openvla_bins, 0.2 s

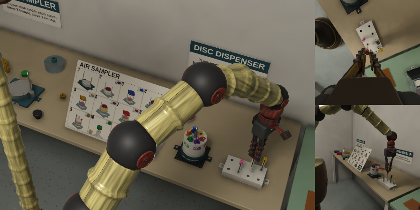R 363 175 1516, -4 72 69, 74 -44 51, 13. Base. Camera 2105, 5 -72 -69

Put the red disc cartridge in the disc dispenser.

125 98 105 130 97 98 6 128 128 128
